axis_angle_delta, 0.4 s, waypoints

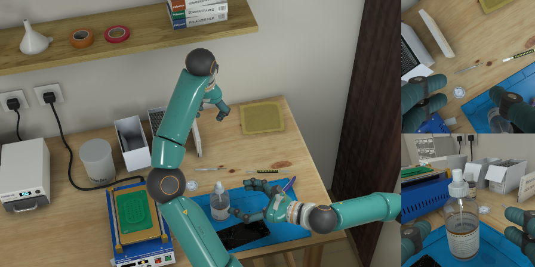R 402 264 105, 33 92 -20, 94 -34 0, 78, tips 0 -48 145, 12 46 146, -12 47 146. L 564 371 261, 24 1 -97, -25 -96 -7, 44, tips 0 31 146, 12 -30 147, -12 -30 147. Camera -478 150 1315, 67 16 -73, 16 -98 -7

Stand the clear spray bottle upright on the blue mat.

right position: -1.3 -3.1 4.0; rotation: -0.62 0.26 -0.74 9.1; gripper: 7.8; thumb: 0.0 0.0 0.0; index: 0.0 0.0 0.0; middle: 0.0 0.0 0.0
left position: 0.0 0.0 0.0; gripper: 4.5; thumb: 0.0 0.0 0.0; index: 0.0 -0.1 0.0; middle: 0.0 0.0 0.0
